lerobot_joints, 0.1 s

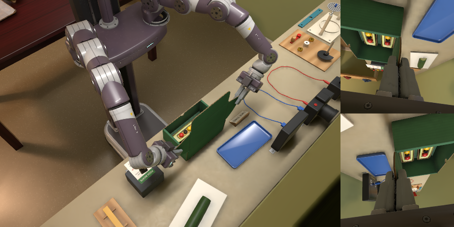R joints 15 76 -8 63 -133 -70 50, 592 -169 1014, 2 70 -71, -100 1 -1, 7. L joints 16 76 -6 60 -135 -72 51, 591 184 1019, 2 -70 -71, 100 1 1, 7. Torso joints 839. Base. Camera 935 -500 1985, -42 37 -83, 67 74 -1
{"right_j1.pos": 14.5, "right_j2.pos": 76.3, "right_j3.pos": -8.1, "right_j4.pos": 62.5, "right_j5.pos": -133.3, "right_j6.pos": -69.6, "right_j7.pos": 50.5, "right_grip.pos": 7, "left_j1.pos": 16.1, "left_j2.pos": 75.5, "left_j3.pos": -6.0, "left_j4.pos": 59.8, "left_j5.pos": -134.5, "left_j6.pos": -71.6, "left_j7.pos": 50.9, "left_grip.pos": 7, "t1.pos": 839.3, "forward.pos": 0.0, "left.pos": 0.0, "turn_left.pos": 0.0}

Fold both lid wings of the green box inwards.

{"right_j1.pos": 14.6, "right_j2.pos": 76.6, "right_j3.pos": -8.2, "right_j4.pos": 62.1, "right_j5.pos": -133.4, "right_j6.pos": -69.8, "right_j7.pos": 50.7, "right_grip.pos": 4, "left_j1.pos": 16.1, "left_j2.pos": 75.6, "left_j3.pos": -6.0, "left_j4.pos": 59.8, "left_j5.pos": -134.5, "left_j6.pos": -71.6, "left_j7.pos": 50.9, "left_grip.pos": 7, "t1.pos": 839.3, "forward.pos": 0.0, "left.pos": 0.0, "turn_left.pos": 0.0}
